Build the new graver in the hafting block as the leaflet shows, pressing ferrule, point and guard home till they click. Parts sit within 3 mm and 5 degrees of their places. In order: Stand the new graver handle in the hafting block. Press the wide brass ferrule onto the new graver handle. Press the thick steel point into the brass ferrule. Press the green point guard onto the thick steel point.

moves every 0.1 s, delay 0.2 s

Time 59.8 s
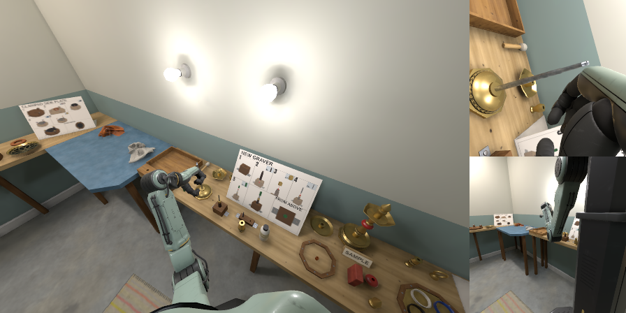C540 R454654374550587503508492599011t522535629i523578630m507552590r486548580e461655284 E452540

R464524530
R469525529501501501500
R472525528
R475524526501500501500
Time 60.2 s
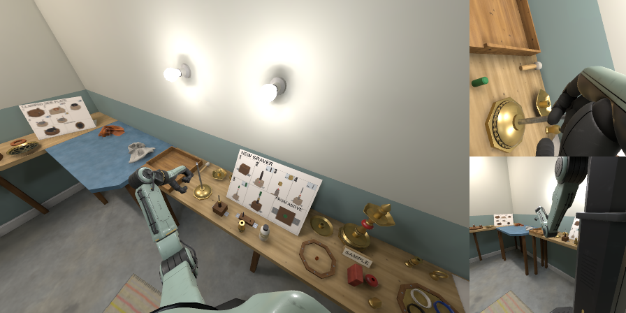C540 R437664386551586501509493599011t522535629i523578630m507552590r486548580e453647291 E452540

R478523524501500501500
R481524522
R486525518501500501500
R492524513
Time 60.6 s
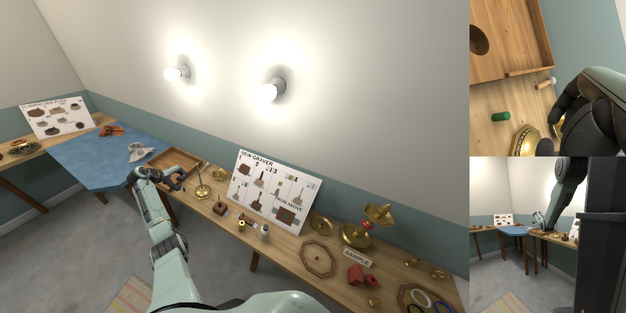C540 R426674398552586500511493599011t522535629i523578630m507552590r486548580e446637299 E452540

R498519508
R501512503
R502506501
hold
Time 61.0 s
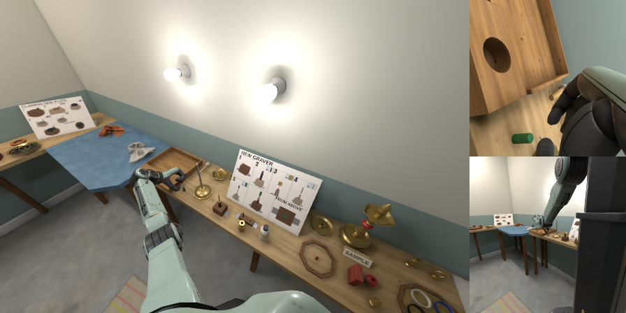C540 R422683402552586501511493599011t522535629i523578630m507552590r486548580e444633302 E452540

hold
R501501500
R502506500
R503511499
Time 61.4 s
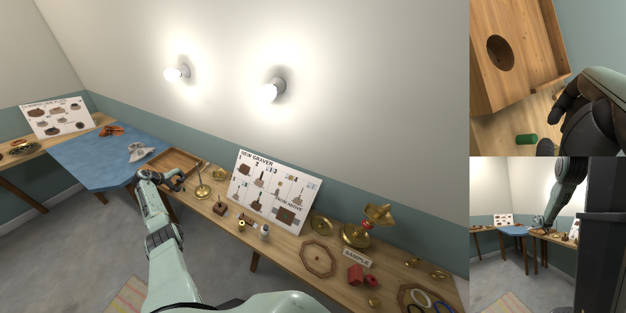C540 R423684403551586501511492599011t522535629i523578630m507552590r486548580e445634301 E452540

R505515499
R505517500500501501500
R504514500
R502509500
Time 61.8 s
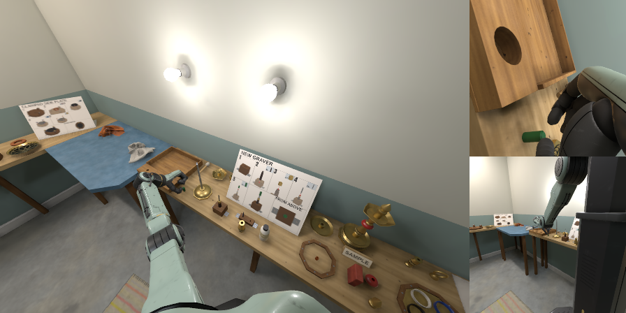C540 R424690402551586501511493599011t522535629i523578630m507552590r486548580e446635301 E452540

hold
hold
R499500500
hold
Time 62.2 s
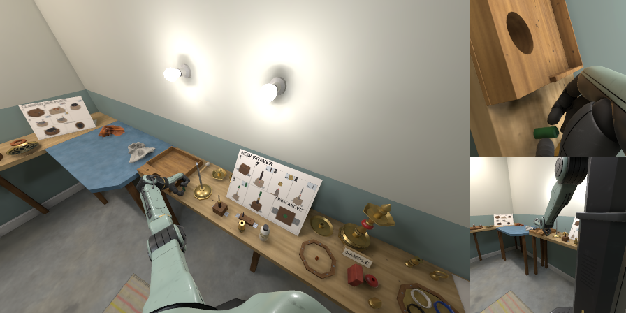C540 R425693402550586501512493599011t522535629i523578630m507552590r486548580e446635301 E452540

Rt500501500i500498500
Rt500505500i501495500
hold
Ri501495500
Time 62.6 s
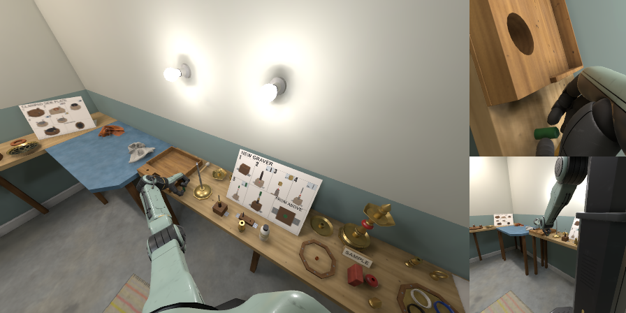C540 R425693402550587501512493599009t522536629i523576631m507552590r486548580e446635301 E452540

Ri500495500
Ri500495500
Rt500501500i500495500
Rt500499499i500499499
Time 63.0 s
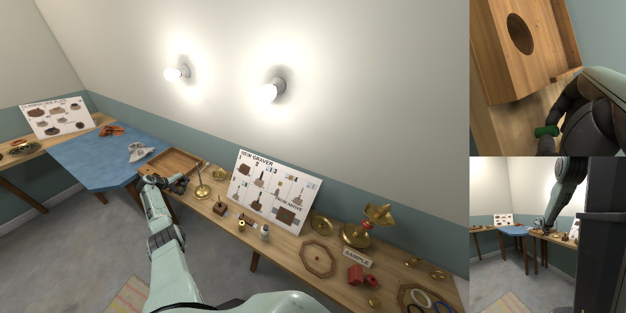C540 R425693402550587501512493599002t522540629i524571631m507552590r486548580e446635301 E452540

Rt501503498i501497498m500500498r500501498
Rt501507496i501494496m501500496r500500496
Rt501508496i501493496
Rt500509497i501492497m500500496r500500496
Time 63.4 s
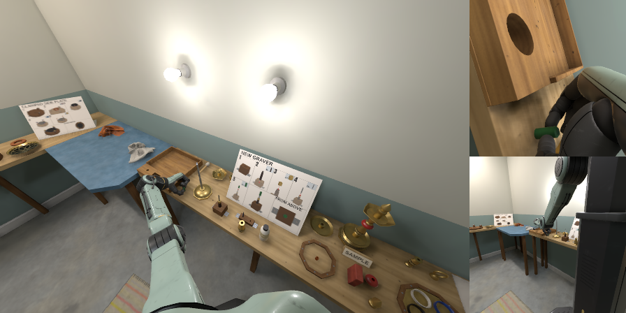C540 R425693402550587501512493599001t523540628i525569630m508553588r486549578e446635301 E452540

Rm500500496r500500497
Rm500500496r500500497
Rt502508497m500500496r500501497
R500499500m500500496r500501497
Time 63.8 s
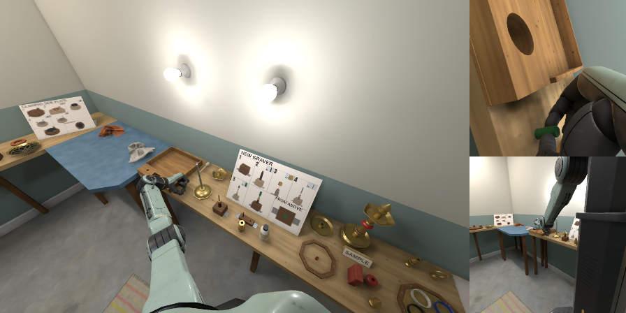C540 R425693402550587501512493599000t522541628i524568630m508553583r486548573e446635301 E452540

R500494500
R501487499500499500500m500500497r500501497
R504478495500497500500
R508472491501496500500m500501497r500501498
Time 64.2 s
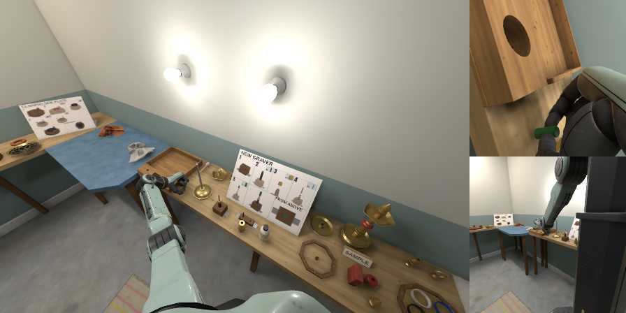C540 R425690402550587501511492599000t522541628i524568630m508553579r486550570e446636300 E452540

R511473488501495500500r500502498
R513478485500493499500
R515481483500492499500
R517482481500491499500
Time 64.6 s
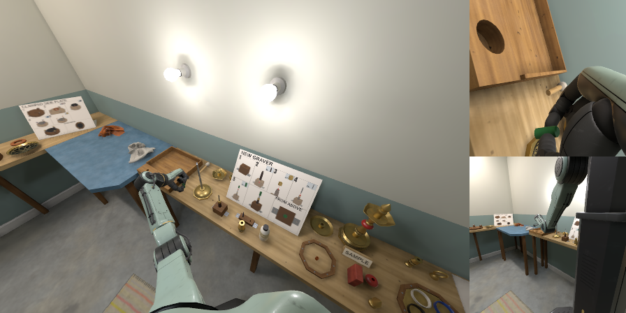C540 R429679397549587507502491600001t522541628i524568630m508554576r486552567e452645293 E452540

R520482480500489499500
R522481478500488500500
R525480478500488500500
R529480478500487499500
